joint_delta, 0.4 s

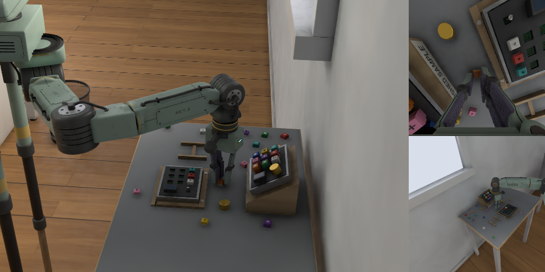R joints 72 96 -86 99 97 -93 -31, 706 -195 828, 0 1 -100, -85 53 0, 15. Torso joints 591. Base. Camera 603 -1417 1694, 4 85 -52, 100 -3 2

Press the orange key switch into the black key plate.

R535524534536532477453494 B500500500
